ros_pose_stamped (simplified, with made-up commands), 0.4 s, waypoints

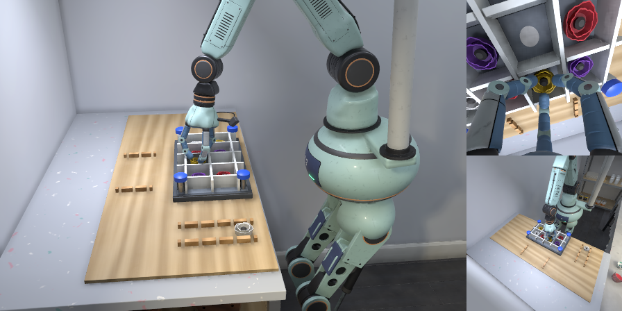R 422 40 73, 13 13 -98, 70 69 19, 27, tips 0 -20 147, 19 11 147, -20 11 147. Base. Camera 453 1255 685, -9 -89 -45, -99 11 0
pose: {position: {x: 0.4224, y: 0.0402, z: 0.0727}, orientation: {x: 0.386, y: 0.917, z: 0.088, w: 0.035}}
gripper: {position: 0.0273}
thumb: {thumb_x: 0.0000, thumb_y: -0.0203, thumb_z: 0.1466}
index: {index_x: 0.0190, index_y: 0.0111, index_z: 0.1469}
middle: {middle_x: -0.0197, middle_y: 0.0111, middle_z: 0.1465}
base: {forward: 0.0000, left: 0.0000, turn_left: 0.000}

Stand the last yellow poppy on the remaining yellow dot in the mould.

pose: {position: {x: 0.4225, y: 0.0402, z: 0.0670}, orientation: {x: 0.386, y: 0.918, z: 0.088, w: 0.035}}
gripper: {position: 0.0121}
thumb: {thumb_x: 0.0000, thumb_y: -0.0164, thumb_z: 0.1450}
index: {index_x: 0.0144, index_y: 0.0083, index_z: 0.1450}
middle: {middle_x: -0.0154, middle_y: 0.0085, middle_z: 0.1446}
base: {forward: -0.0001, left: 0.0002, turn_left: 0.000}
